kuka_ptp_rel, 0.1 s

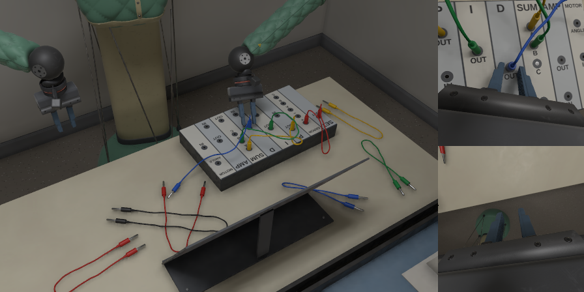R joints 100 52 -111 118 -94 73 -133, 682 -214 1032, 5 2 -100, 34 -94 0, 29. L joints 79 73 -115 131 22 -56 85, 612 358 882, 59 0 -81, 1 -100 0, 26. Torso joints 775. Camera 1775 8 1938, -70 15 -70, 21 98 0

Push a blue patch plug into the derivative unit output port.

R: PTP_REL {A1 -0.02, A2 -0.03, A3 0.00, A4 -0.08, A5 0.03, A6 -0.01, A7 -0.05}
L: PTP_REL {A1 0.00, A2 -0.04, A3 0.00, A4 -0.06, A5 0.05, A6 0.02, A7 -0.02}
L: GRIP(32.9)
